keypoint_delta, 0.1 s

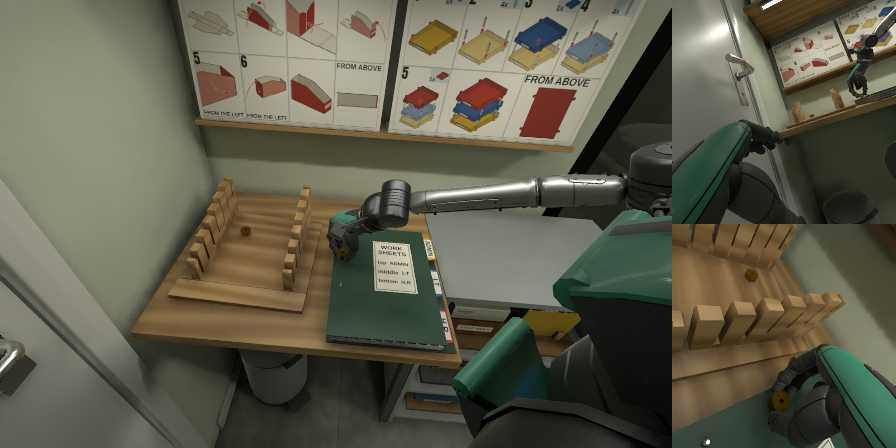R 39 486 480, 0 100 0, -58 0 82, 17, tips 15 29 124, 24 62 125, 6 61 124, -10 40 64, -21 39 58. L -270 573 -64, 27 59 76, 18 75 -64, 96, tips 15 12 123, 21 -106 124, 4 -106 125, -13 -107 122, -28 -104 102. Base. Head -38 36. Camera 1353, 3 64 77, 100 -5 0

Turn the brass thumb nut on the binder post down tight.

R500500501485501509515501491t502521493i498488496m500492497r500500498l501501497 L500500500 B500500500 E500500
